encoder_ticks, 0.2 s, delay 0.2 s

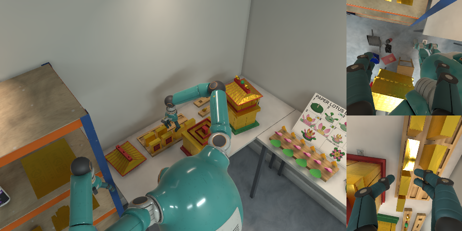R joints 112 74 -114 97 105 -60 33, 501 -320 883, 2 -1 -100, 100 10 2, 41, tips 0 -29 145, 12 29 146, -12 28 146. L joints 75 136 -20 127 -35 104 -56, 199 349 1200, 0 0 -100, 0 -100 0, 126, tips 0 75 145, 12 -74 147, -12 -74 147. Torso joints 457. Base. Camera -486 481 2268, 54 -45 -71, -68 -73 -5
3317,2886,751,3151,3239,1361,2425,41,0,-29,145,12,29,146,-12,28,146,2899,3598,1815,3492,1648,3235,1413,126,0,75,145,12,-74,147,-12,-74,147,457,0,0,2048

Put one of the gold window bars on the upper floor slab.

3305,2815,755,3128,3231,1380,2610,40,0,-29,145,12,29,146,-12,29,146,2899,3598,1816,3492,1649,3235,1413,126,0,75,145,12,-74,147,-12,-74,147,457,0,0,2048
